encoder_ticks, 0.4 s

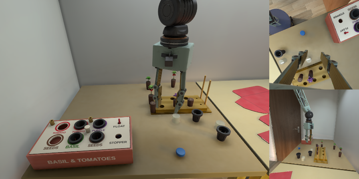R joints 54 46 107 1 27 65, 478 -611 137, 1 0 -100, 87 -50 1, 64. Torso joints 221. Base. Camera 606 -109 487, 1 -88 -48, -100 1 -4
2662,2568,3260,2061,2359,2786,64,221,0,0,2048

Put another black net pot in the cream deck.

2743,2558,3297,2042,2337,2723,64,221,0,0,2048
